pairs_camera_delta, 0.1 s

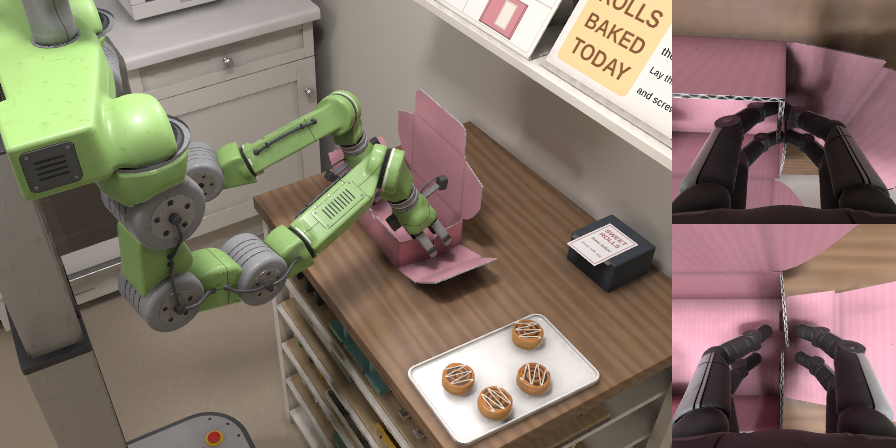R 196 33 1594, 43 53 73, 47 56 -69, 24, tips 19 -20 146, 18 20 146, -18 21 147, -18 -36 146. L 96 -76 1751, 37 59 72, -46 -56 69, 0, tips 17 1 144, 18 -11 147, -18 -6 142, -18 8 143. Base. Camera 1973, -3 -76 -65

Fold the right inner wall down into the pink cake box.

R: position x=-1 y=-18 z=-19 rotation rx=+0.5 ry=-0.4 rz=+0.4 grip=+1 thumb thumb_x=+0 thumb_y=+0 thumb_z=+0 index index_x=+0 index_y=+1 index_z=+0 middle middle_x=+0 middle_y=+0 middle_z=+0 ring ring_x=+0 ring_y=+5 ring_z=+0 | L: position x=-2 y=+6 z=+5 rotation rx=+0.2 ry=-0.2 rz=+0.1 thumb thumb_x=+1 thumb_y=-25 thumb_z=-17 index index_x=+0 index_y=+44 index_z=-31 middle middle_x=+0 middle_y=+15 middle_z=-8 ring ring_x=+0 ring_y=-12 ring_z=-5 | base forward=+0 left=+0 turn_left=+0.0
